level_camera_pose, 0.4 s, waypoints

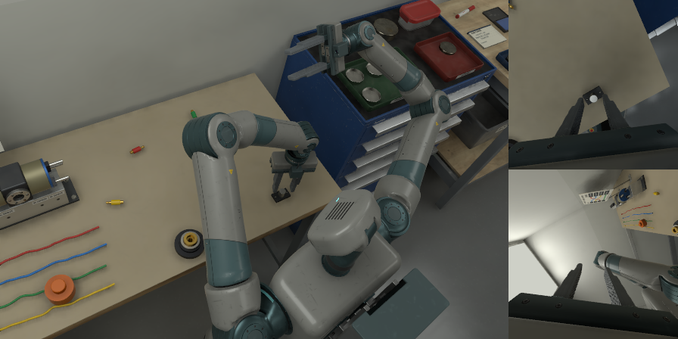R 224 833 889, -78 -7 -62, 30 83 -47, 54. L 286 1262 795, 0 100 0, 99 0 14, 45. Camera 1316, 13 82 56, 99 -15 0
R556708472422493438530583453054 L571815449500600500599500514045

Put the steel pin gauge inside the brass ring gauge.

L572820449499600500599501514005
